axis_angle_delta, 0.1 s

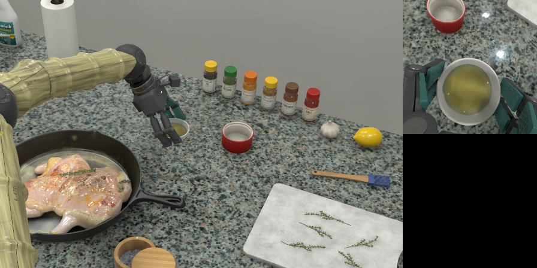R 823 -691 1018, -23 -44 -87, -89 46 0, 83. Camera -349 -261 2041, 71 -31 -64, -37 -93 4

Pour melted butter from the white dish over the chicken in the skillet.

position: -1.2 3.9 1.8; rotation: 0.02 0.06 -1.00 8.5; gripper: 7.4
